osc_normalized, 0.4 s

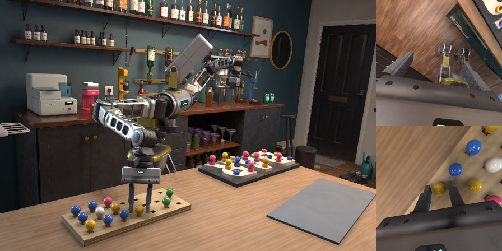R 238 -741 41, 13 -35 -93, -94 -34 0, 37. L 314 254 284, 0 0 -100, 0 -100 0, 110. Base. Camera 619 -1512 473, -30 93 -20, 95 31 6

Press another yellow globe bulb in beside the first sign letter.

[-0.004, 0.000, -0.003, -0.004, 0.013, -0.001, 0.71, 0.000, 0.000, 0.000, 0.000, 0.000, 0.000, -1.00, 0.000, 0.000, 0.000]
